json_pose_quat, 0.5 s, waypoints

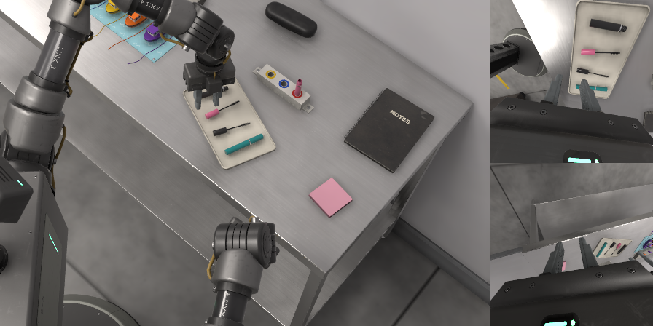R 513 92 1003, -2 40 -92, -78 56 27, 30. L 449 469 974, -6 -12 -99, 97 24 -9, 34. Camera 408 -462 2326, 8 49 -87, 100 -7 5
{"right": {"position": [0.513, 0.092, 1.003], "rotation": [0.079, -0.427, 0.881, 0.190], "gripper": 0.030}, "left": {"position": [0.449, 0.469, 0.974], "rotation": [0.014, 0.611, 0.789, -0.066], "gripper": 0.034}}

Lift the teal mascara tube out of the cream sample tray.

{"right": {"position": [0.540, 0.115, 1.013], "rotation": [-0.038, 0.075, 0.949, 0.303]}, "left": {"position": [0.488, 0.447, 0.954], "rotation": [0.018, 0.821, 0.564, -0.089]}}
